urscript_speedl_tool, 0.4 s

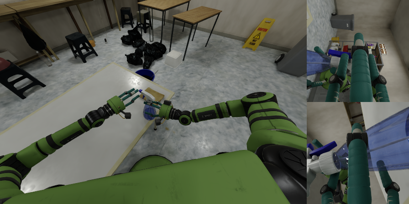R -35 520 337, -90 14 42, 24 95 21, 77. L -98 427 361, 73 0 68, -34 -87 36, 39. Camera 654, 0 82 57, 100 0 0

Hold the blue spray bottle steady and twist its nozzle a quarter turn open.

speedl(in_tool([0.000, 0.000, 0.000, 0.00, 0.00, 0.00]), a=5) # right
rq_move(70) # right
speedl(in_tool([0.005, 0.000, 0.053, 0.00, 0.03, -0.02]), a=5) # left
rq_move(188) # left
